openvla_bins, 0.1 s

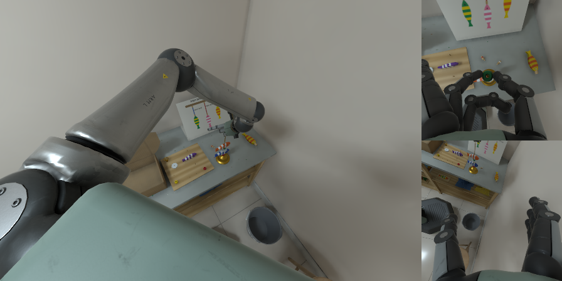R 568 150 312, -34 -13 93, 66 -74 14, 126, tips 0 -75 145, 23 74 147, 0 74 147, -23 74 147. L 95 -56 791, -16 6 99, 97 -18 16, 17, tips 0 11 145, 23 -104 128, 0 -24 147, -23 22 98. Base. Head 23 52. Camera 888, 0 -62 -78

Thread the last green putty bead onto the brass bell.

128 128 128 128 128 128 255 128 128 128 128 128 128 128 128 128 128 128 128 129 130 130 128 128 128 5 128 128 128 128 128 128 128 128 128 128 128 128 128 128 128 128 128
